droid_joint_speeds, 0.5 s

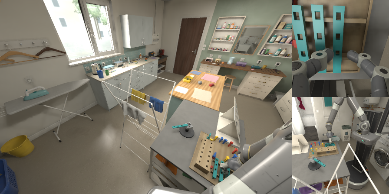R joints 56 32 5 123 -22 28 74, 330 -363 930, -3 -6 -100, -48 -87 7, 26, tips 0 -25 176, 30 124 157, 0 24 178, -30 123 159. Torso joints 852. Base. Camera 27 169 1738, 80 12 -58, 14 -99 0

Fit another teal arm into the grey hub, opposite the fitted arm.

[0.02, 0.09, -0.02, -0.04, 0.00, -0.06, -0.01, 0.83, 0.000, 0.000, 0.000, 0.000, 0.000, 0.000, 0.000, 0.000, 0.000, 0.000, 0.000, 0.000, 0.000, 0.000, 0.000, 0.000]
